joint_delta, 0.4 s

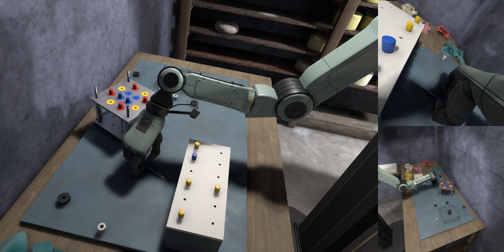R joints -8 30 69 31 -79 -58, 688 199 903, -1 0 -100, 42 91 -1, 12, tips 22 35 129, 23 78 131, 8 52 89, -13 48 79. Torso joints 732. Base. Camera 547 664 1493, 5 -75 -66, -98 -17 12

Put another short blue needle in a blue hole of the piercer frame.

R500497482502519490501t500500500i500499499m500500500r500500500 B500500500
